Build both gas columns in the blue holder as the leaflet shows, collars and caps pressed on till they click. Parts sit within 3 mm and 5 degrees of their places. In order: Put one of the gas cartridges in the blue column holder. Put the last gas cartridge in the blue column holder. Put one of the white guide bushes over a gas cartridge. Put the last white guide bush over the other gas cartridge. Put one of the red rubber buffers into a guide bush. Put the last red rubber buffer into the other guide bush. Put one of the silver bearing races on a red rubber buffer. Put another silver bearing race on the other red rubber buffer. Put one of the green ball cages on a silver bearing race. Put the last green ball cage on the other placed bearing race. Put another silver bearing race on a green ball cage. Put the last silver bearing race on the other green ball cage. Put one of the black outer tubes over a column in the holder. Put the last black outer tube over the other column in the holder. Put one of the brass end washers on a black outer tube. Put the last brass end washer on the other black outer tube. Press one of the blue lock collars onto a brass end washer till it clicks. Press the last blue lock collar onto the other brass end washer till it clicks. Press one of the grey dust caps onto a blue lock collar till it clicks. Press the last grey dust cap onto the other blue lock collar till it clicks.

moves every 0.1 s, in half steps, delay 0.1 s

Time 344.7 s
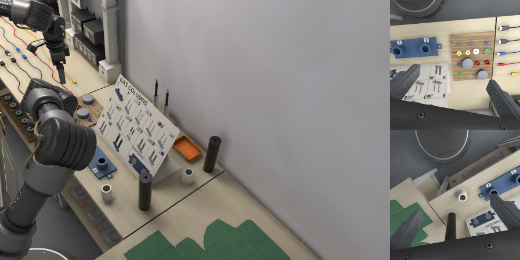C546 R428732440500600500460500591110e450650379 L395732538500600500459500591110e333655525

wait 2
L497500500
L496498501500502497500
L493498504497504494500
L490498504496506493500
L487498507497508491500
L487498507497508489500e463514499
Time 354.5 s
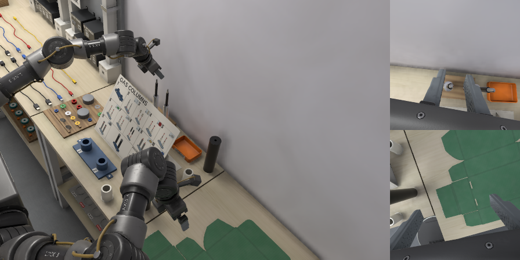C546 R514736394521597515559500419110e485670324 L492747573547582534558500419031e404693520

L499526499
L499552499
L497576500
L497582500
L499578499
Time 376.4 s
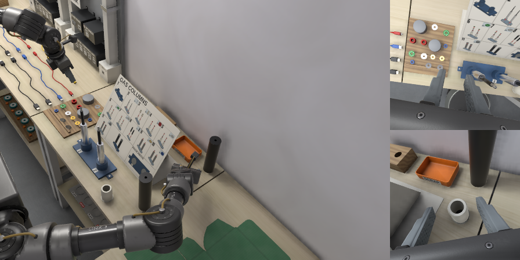C546 R531789478519565574597500475068e507717370 L405736540522596516561499420032e329667535

hold
L501498501
hold
R501502501
R503520511e497506517
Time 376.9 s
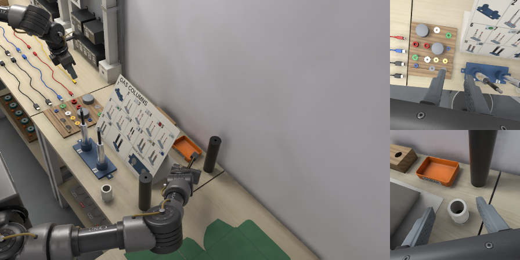C546 R531789478519564574597500475068e507717370 L406736544521597515559500419032e330668536

R504540518
R505560523
R505570523
R504564518501500501500
R503552514
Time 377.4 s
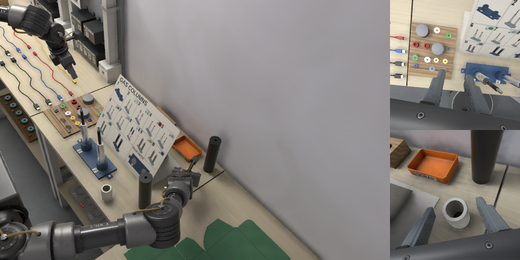C546 R532802483519564574597500476068e506724377 L406736544521597515559500419032e330668536

R501528507
hold
R500500500
R500500500500500500465
hold
hold
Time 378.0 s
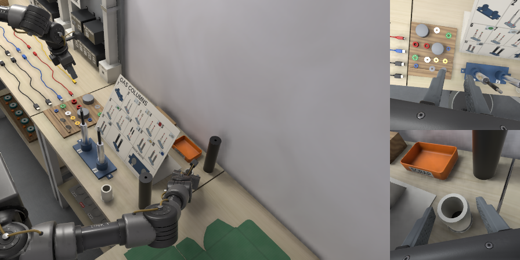C546 R533807484518564574597500476068e505730380 L406736544521597515559500419032e330668536

hold
hold
hold
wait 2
R501476499
R501448499
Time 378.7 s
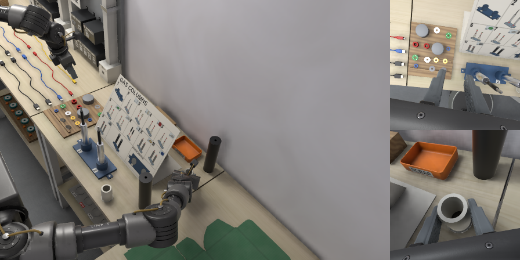C546 R533807484518564574597500476043e505730380 L406736544521597515559500419032e330668536

R500418500500498500500
R496402501500494500500
R497392500500494500500e499424484
R499390499500494500500
R497388500499492499500
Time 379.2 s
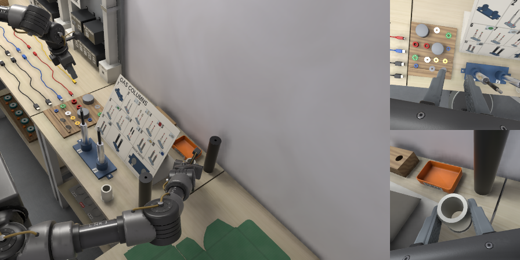C546 R533787484517564575598500478043e506717376 L406736544521597515559500419032e330668536

R499388501500492500500
R500388500500494500500
R500390500500494500500
R493388501500492500500
R486388503500492500500e479434498
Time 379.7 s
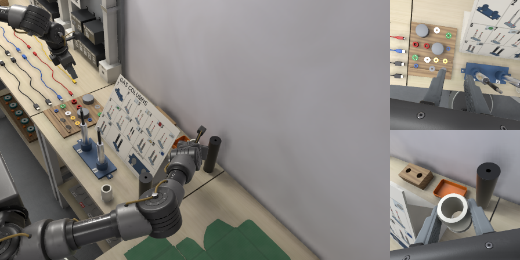C546 R532758484512564576599500484043e503699373 L406736544521597515559500419032e330668536

R469394502500492500500
R450404503500492500500
R425426506500490500500
R407448507500490500500
R394474508500490500500
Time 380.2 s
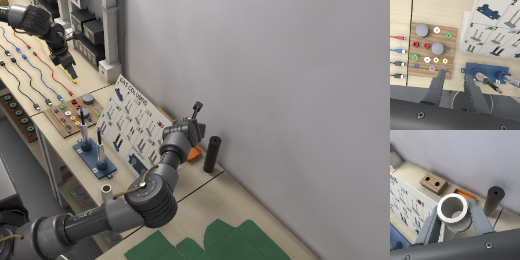C546 R522732485507564577600500492043e498684371 L406736544521597515559500419032e330668536

R391494508499492501500
R390508510499492501500e487480507
R388514508500492500500e486482514
R388516508500492500500e487484518
R388516508500492500500e487488527
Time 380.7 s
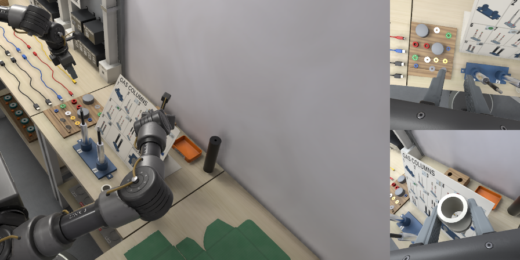C546 R494731488501564577600500499043e494678372 L406736544521597515559500419032e330668536

R390518507500494500500e484486532
R388520508500492500500e480486539
R391518508500492500500e475484543
R388518508499492501500
R390516507499494501500
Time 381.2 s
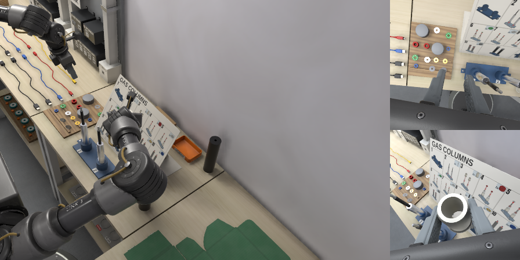C546 R465735490496564577600499505043e489674381 L406736544521597515559500419032e330668536

R398516507500494500500
R416512506501494501500
R439514503
R467532501500498500500e488506528
R489556500e502526528
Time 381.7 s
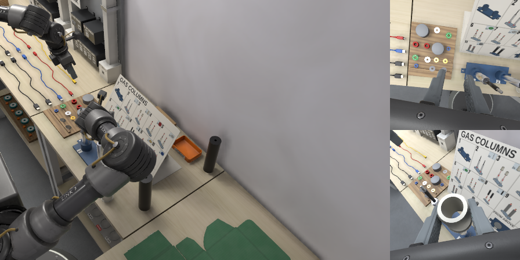C546 R441739492492564576600500510043e482672393 L406736544521597515559500419032e330668536

R500578500e517548529
R503592500e522560531
R501584499
R500564500
R499536499
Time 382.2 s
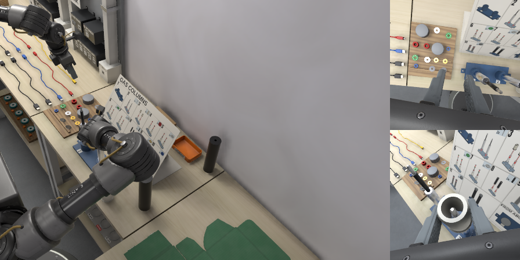C546 R440758493492564576599500510043e485683401 L406736544521597515559500419032e330668536

hold
hold
R500500500
R500502500
R500510500
